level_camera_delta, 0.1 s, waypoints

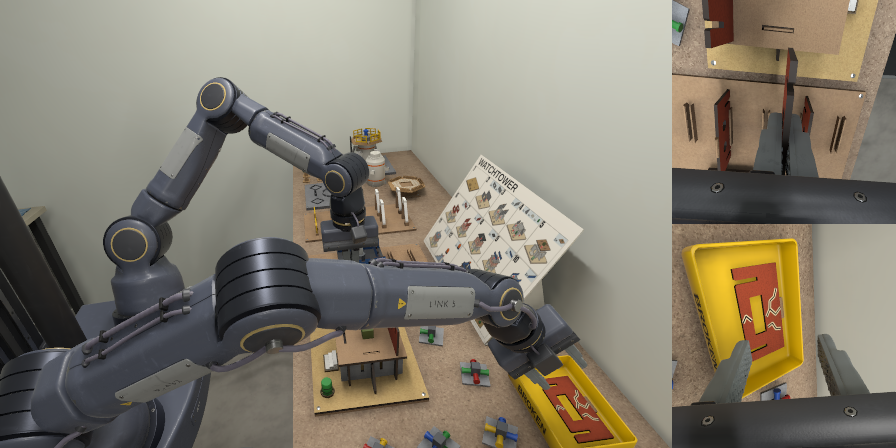R 324 526 418, 63 77 6, 77 -63 7, 55. L 0 487 659, 0 100 0, -99 0 -10, 3. Base. Camera 627, -3 49 87, 100 7 0

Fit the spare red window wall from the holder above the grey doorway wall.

R493481499500500500500 L480510390499500499497 B500500500
